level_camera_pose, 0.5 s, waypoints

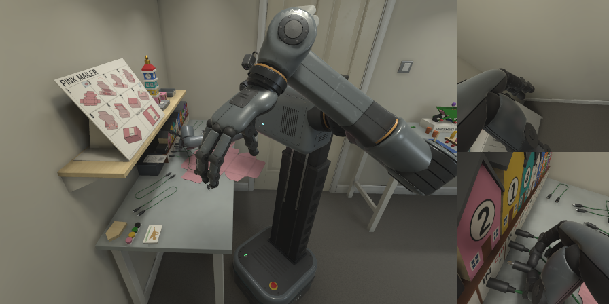R -311 716 1245, -38 92 3, 10 1 99, 0, tips 18 33 108, 24 53 110, 6 45 63, -14 43 56. L 3 220 343, 0 100 0, 79 0 61, 96, tips 17 13 122, 29 -106 123, 6 -107 125, -18 -107 121. Base. Camera 743, 0 51 86, 100 0 0
R422679561462592503510501599000t500500500i500500500m500500500r500500500 L501555336500600500579500561096t500500500i500500500m500500500r500500500 B500500500

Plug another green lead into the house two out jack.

R419679562462592504509500600000t500506497i499494496
